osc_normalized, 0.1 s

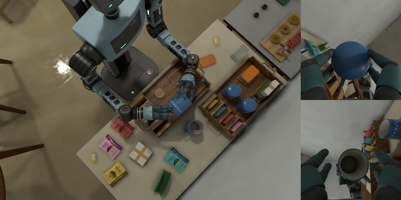R 496 -151 1004, 77 63 3, 7 -4 -100, 95, tips 19 -56 131, 19 55 131, -19 55 131, -19 -55 131. L 508 -56 1005, 38 -90 20, -51 -3 86, 66, tips 19 41 131, 19 -41 131, -19 -42 131, -19 40 131. Base. Camera 483 -275 2021, -10 11 -99, 78 62 -1

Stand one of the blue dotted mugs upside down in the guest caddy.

[0.008, -0.084, -0.001, -0.110, 0.044, 0.001, -0.69, 0.000, 0.000, 0.000, 0.000, 0.000, 0.000, 0.000, 0.000, 0.000, 0.000, 0.000, 0.000, -0.019, -0.041, -0.007, 0.082, -0.068, -0.036, 0.09, 0.000, 0.000, 0.000, 0.000, 0.000, 0.000, 0.000, 0.000, 0.000, 0.000, 0.000, 0.000, 0.000, 0.000, 0.000]
